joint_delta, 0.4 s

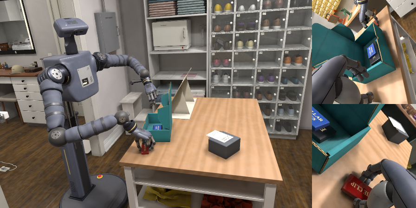R joints 28 35 -39 101 34 -65 16, 553 -167 858, 0 0 -100, 91 40 0, 35, tips 15 19 124, 24 70 125, 6 69 126, -9 41 57, -21 41 52. L joints 50 76 -68 126 69 -35 -15, 454 224 962, 28 0 -96, -46 88 -13, 30, tips 15 -24 124, 24 -70 125, 6 -70 125, -10 -40 66, -22 -39 60. Torso joints 749. Base. Camera 1027 -1155 1523, -35 87 -36, 94 34 -7

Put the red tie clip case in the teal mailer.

R529511515548527438514485t500512498i500495499m499493498r499501499l500500500 L500500500500500500500501t500500500i500500500m500500500r500500500l500500500 B500500500
